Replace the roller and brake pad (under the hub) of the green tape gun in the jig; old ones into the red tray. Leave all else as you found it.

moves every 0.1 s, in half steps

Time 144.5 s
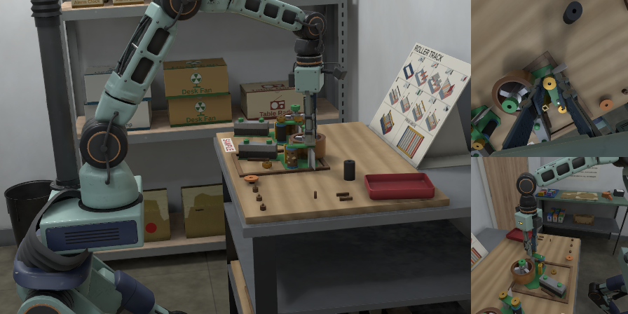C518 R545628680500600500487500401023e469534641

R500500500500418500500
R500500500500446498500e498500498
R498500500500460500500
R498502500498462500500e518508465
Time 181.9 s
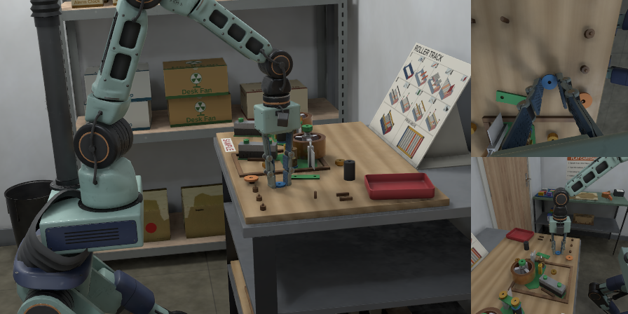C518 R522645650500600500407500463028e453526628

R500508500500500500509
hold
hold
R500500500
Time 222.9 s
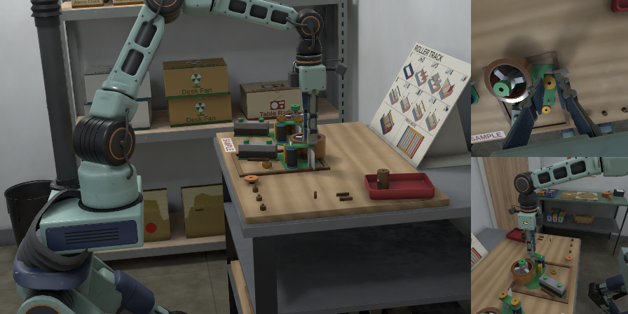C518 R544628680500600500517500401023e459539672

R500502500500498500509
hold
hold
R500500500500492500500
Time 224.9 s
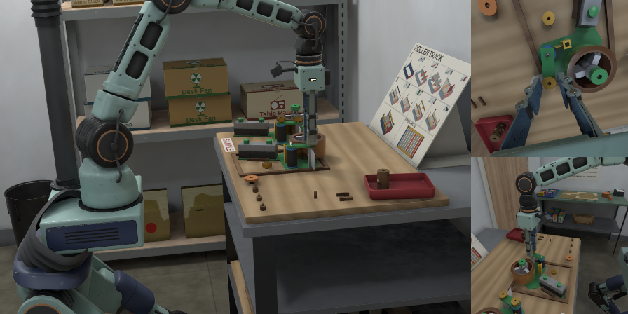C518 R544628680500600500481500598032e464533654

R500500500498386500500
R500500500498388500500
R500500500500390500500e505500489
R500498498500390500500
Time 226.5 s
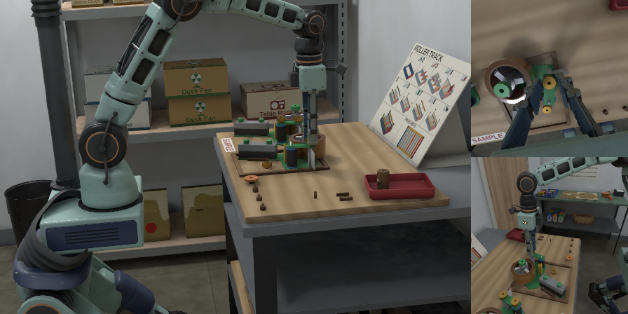C518 R544628680500600500516500401032e470534640

hold
R500500500500500500483
hold
R500500500
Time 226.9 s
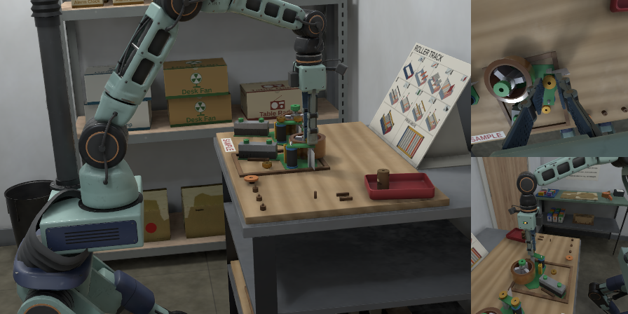C518 R544628680500600500517500401024e470534640

hold
hold
hold
R500500500500508500500
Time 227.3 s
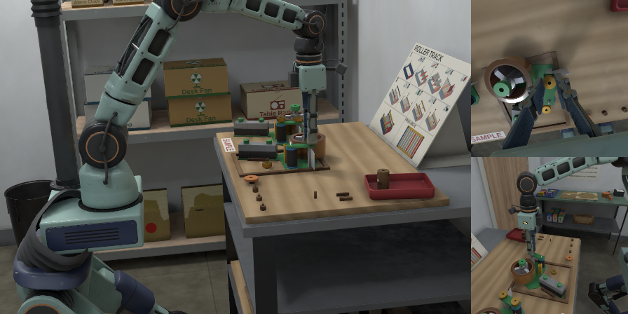C518 R544628680500600500516500401023e470534640

R500500500500546500500
R500500500500588500500
R500500500500608500500
R500500500500612500500
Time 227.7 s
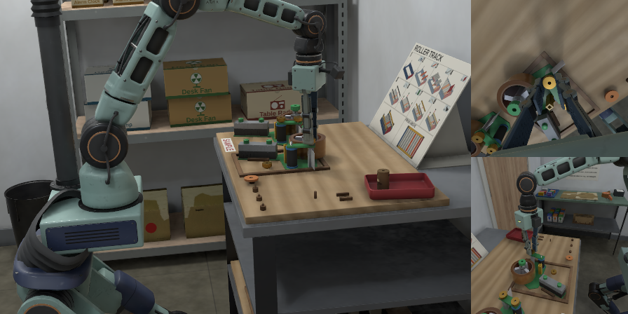C518 R544628680500600500462500407023e469534642

R500500500500610500500e489498524
R500500500500612500500
R500500500500612500500
R500502500500612500500
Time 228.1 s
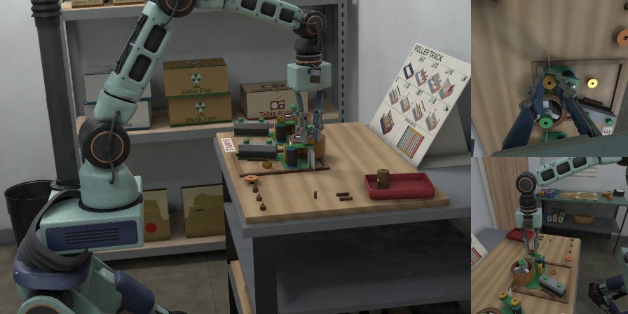C518 R544628680500600500406500465023e467533646

R500502500500612500500
R500502500502612500500
R500502500502610500500
R500502500500612500500
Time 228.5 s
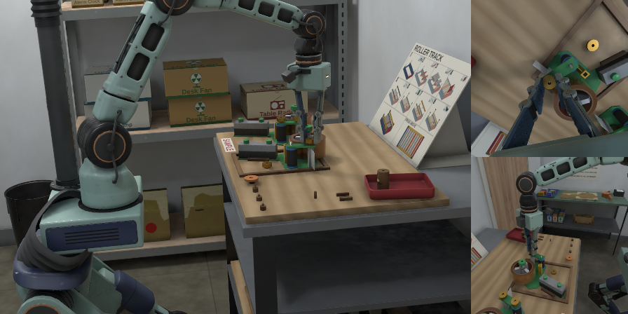C518 R544628680500600500417500555023e465533650

R500502500500612502500
R500502500500612502500
R500502500500612502500
R500502500500610500500
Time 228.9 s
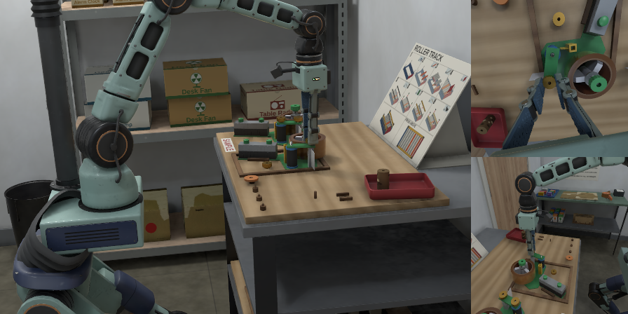C518 R545628680500600500485500599023e464534653

R498502500502612500500
R498502500502612500500
R500502500500610500500e493504525
R500502500500610502500
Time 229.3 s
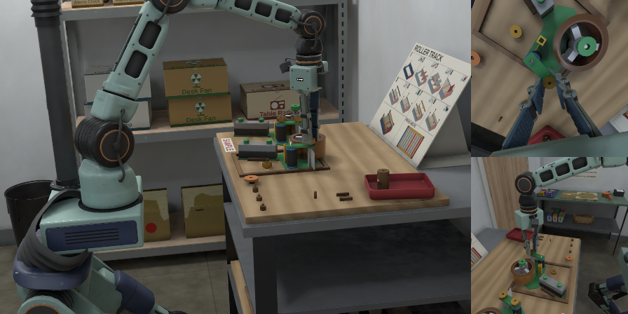C518 R545628680500600500563500578023e463534657

R500502500502612502500
R498502502500614500500
R498502502500612500500
R498502502500610500500
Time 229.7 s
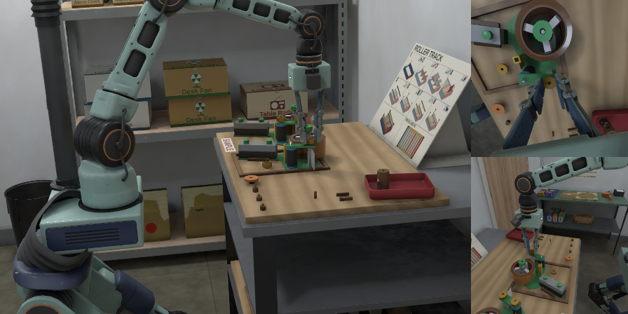C518 R544628680500600500600500505023e461535662

R500502502500612500500
R500502502500612500500
R500502502500612500500
R500504502502610502500e494512531
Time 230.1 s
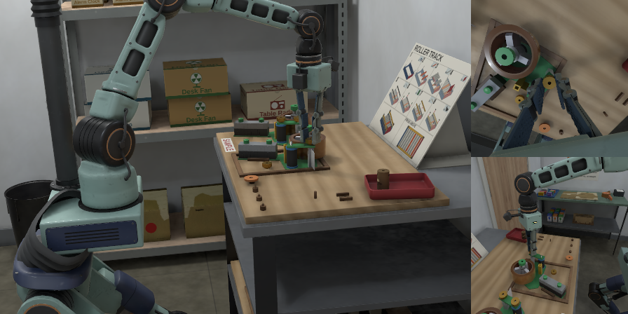C518 R544628680500600500570500429023e460536666

R500504502502610502500
R500504502500604500500
R500504502500568500500e495512527
hold
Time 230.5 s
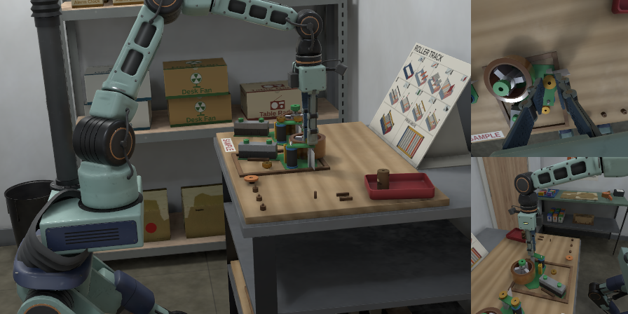C518 R544628680500600500517500402023e459539673

hold
hold
R500502502500500500510
R500502502500500500509
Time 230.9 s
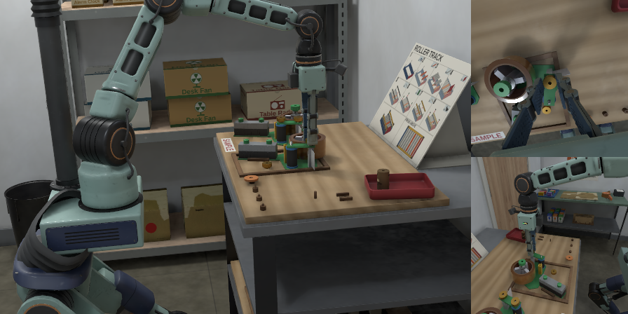C518 R544628680500600500517500401031e458539673

R500502500
hold
R500500498500474500500
R500500500500430500500
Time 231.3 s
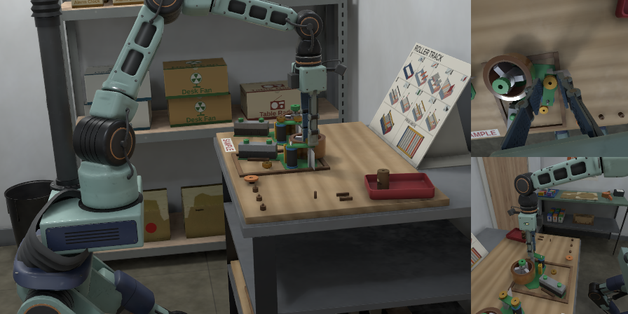C518 R544628680500600500531500405032e459539673

R500500498500398500500
R500498500500390500500
R500498500500388500500
R502500500500388498500
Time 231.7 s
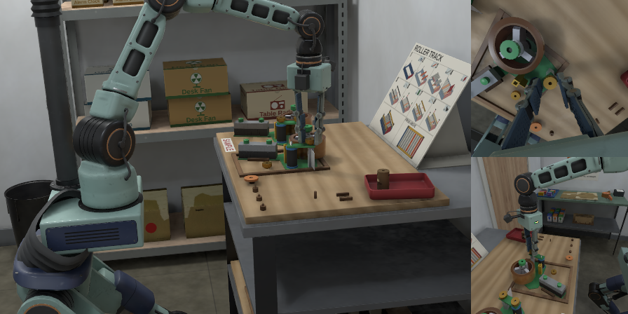C518 R544628680500600500591500459032e460536667

R502500500500390498500
R500500500500390500500
R500500500500390500500
R500500500500390500500
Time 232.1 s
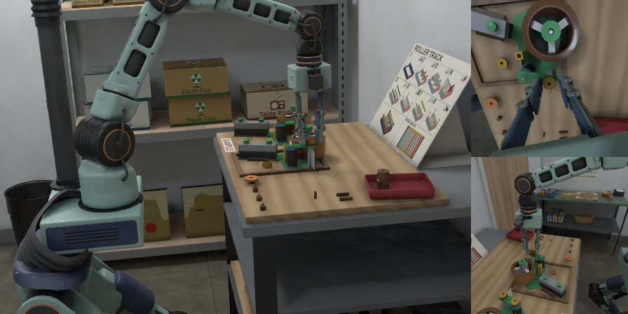C518 R545628680500600500596500529032e462535662

R500500500500388500500
R500498500500388498500
R500498498500388498500
R500500500500388500500
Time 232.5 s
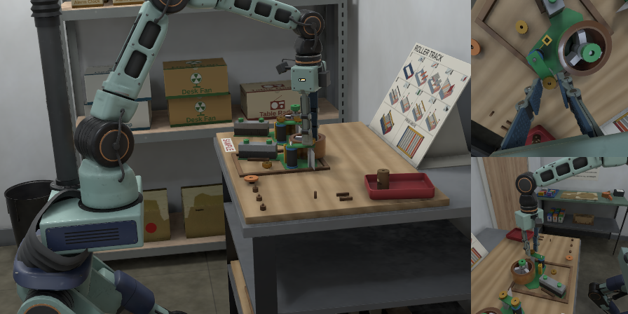C518 R544628680501600500542500591032e462534657

R500502500498388500500
R500500500498388500500
R500498500500388500500e505498489
R500500498500388500500
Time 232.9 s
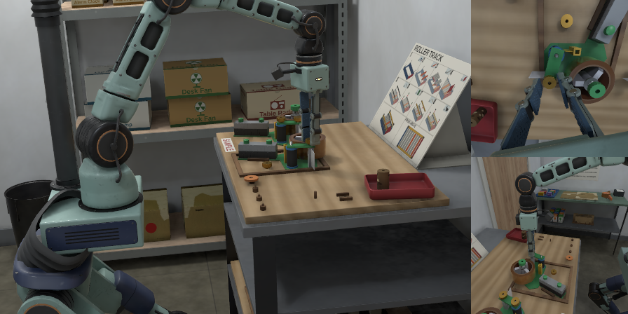C518 R545628680500600500451500587032e464533653

R498500500500388500500
R500500500500388500500
R500500500500388500500
R500500500500390500500
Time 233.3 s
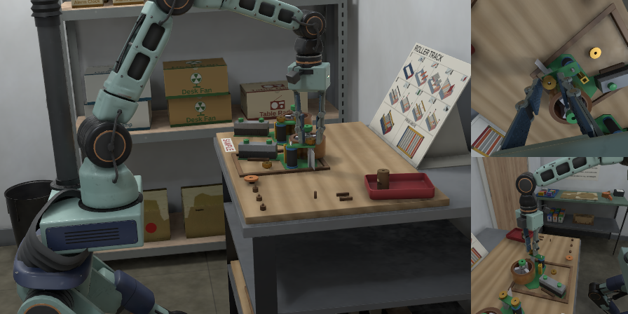C518 R544628680500600500403500522032e465533650

R500500500500390500500
R500500500500390498500
R500500500500390498500
R500498500500390500500
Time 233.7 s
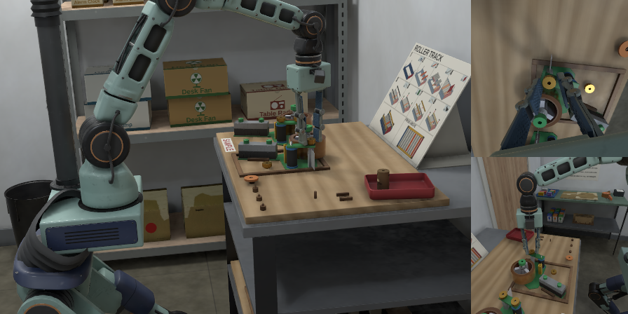C518 R544628680500600500412500452032e467533646

R502500500498388500500
R500500500500390500500
R500500500500390500500
R500500498500388500500
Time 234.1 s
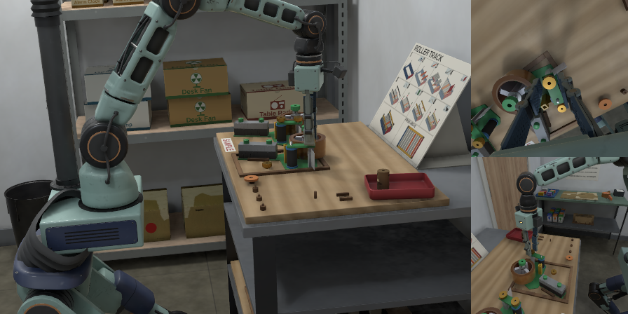C518 R544628680500600500487500401032e469534642

R500500500500414500500
R500500500500458500500
hold
hold
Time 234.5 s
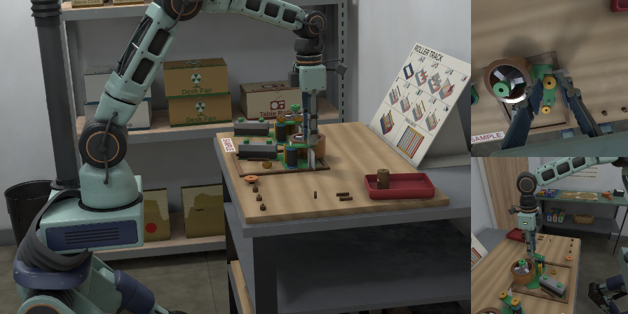C518 R544628680500600500517500401032e470534640

R500500500500500500483
hold
hold
hold
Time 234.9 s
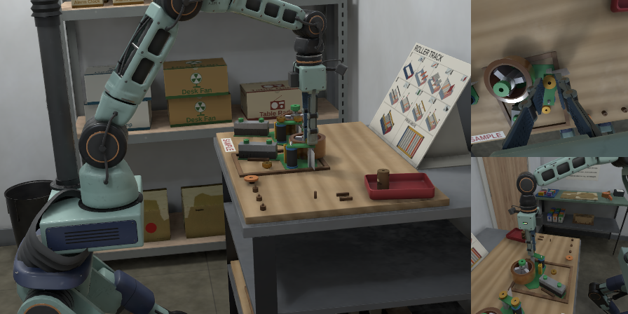C518 R544628680500600500517500401023e470534640

hold
hold
R500500500500526500500
R500500500500570500500e490498517
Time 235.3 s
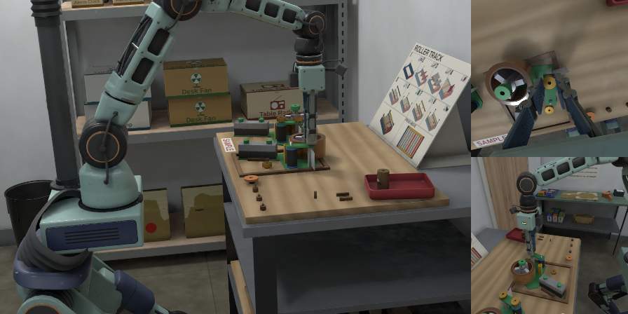C518 R544628680500600500509500400023e470534640

R500500500500600500500
R500502500500610500500
R500502500500612500500
R500502500500612500500
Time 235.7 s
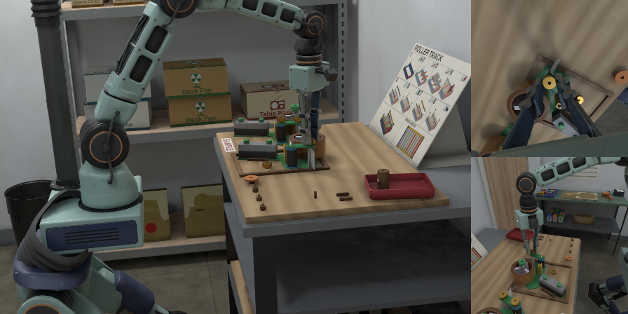C518 R544628680500600500428500431023e468533645

R500502500500610500500
R500502500500610500500
R500502500500612500500
R500502500500610500500
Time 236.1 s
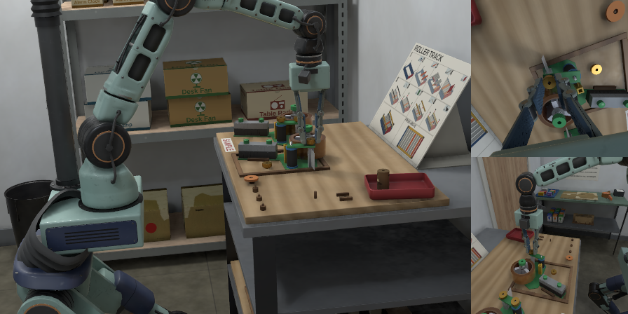C518 R544628680500600500400500507023e466533648

R500502500500610500500
R500502500502612500500
R500502500502612500500
R500502500500610500500
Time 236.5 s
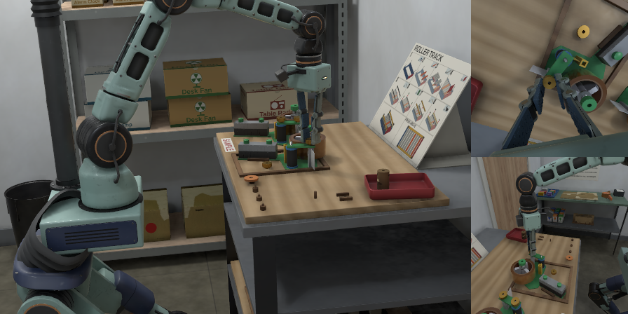C518 R545628680500600500438500578023e465533651

R500502500500610502500e493502523
R500502500500612502500
R498502500500612502500
R498502500500614500500
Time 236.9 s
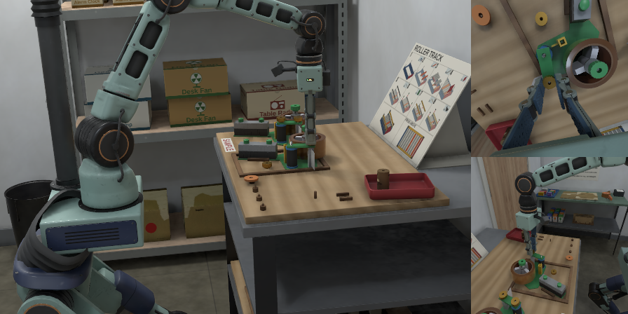C518 R545628680500600500517500599023e463534656

R498502500500612500500
R498502500502610500500
R500502500502612500500
R500502502502612502500
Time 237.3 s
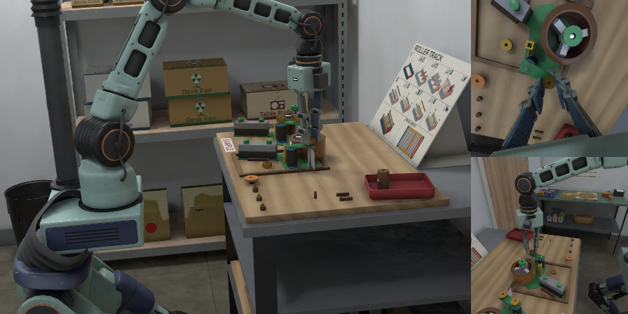C518 R545628680500600500584500554023e462534660

R500502502500612502500
R498502502500612500500
R498502502500612500500e492508529
R500504502500610500490
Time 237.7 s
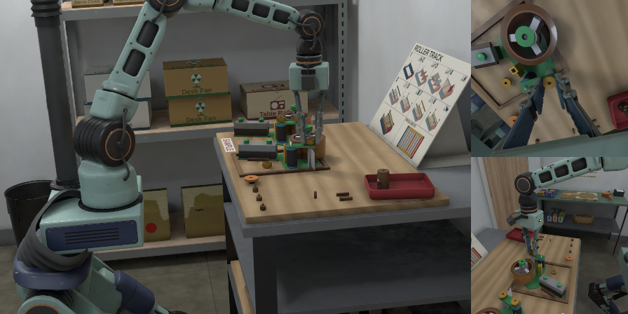C518 R544628680500600500597500474023e461536664

R500504502500612500500
R500504502500612502500
R500504502500612502500
R500504502500610500500
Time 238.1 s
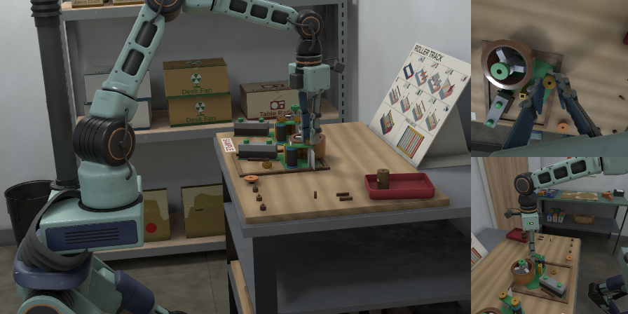C518 R544628680500600500545500411023e459538670

R500504502500586500500
R500504502500542500500
hold
hold
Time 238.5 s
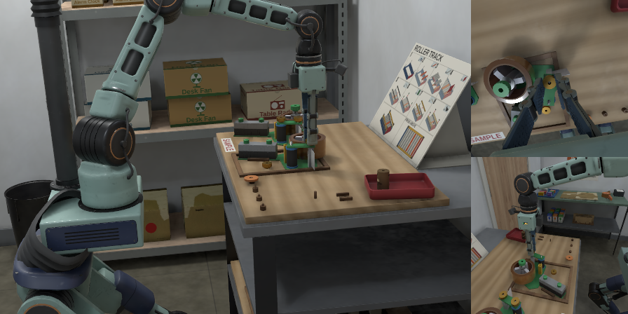C518 R544628680500600500517500401023e459539673

R500504502500498500510
R500504502500498500509
hold
hold
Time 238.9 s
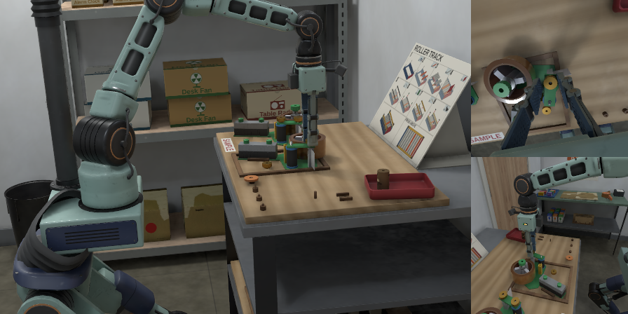C518 R544628680500600500517500402032e459539673

R500500498500492500500
R500500498500454500500
R500498498500412500500
R500498500500392500500
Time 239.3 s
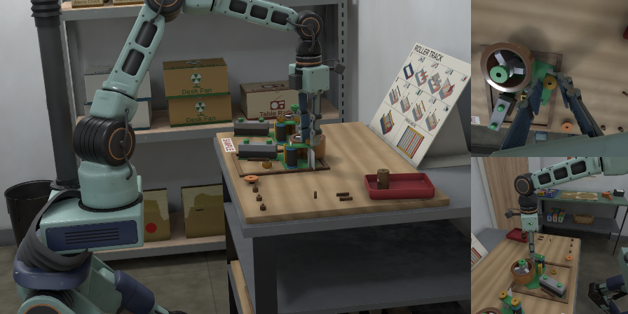C518 R544628680500600500549500413032e459538670

R500498500500388500500
R500500500500388500500
R502500500500388500500
R500500500500388500500
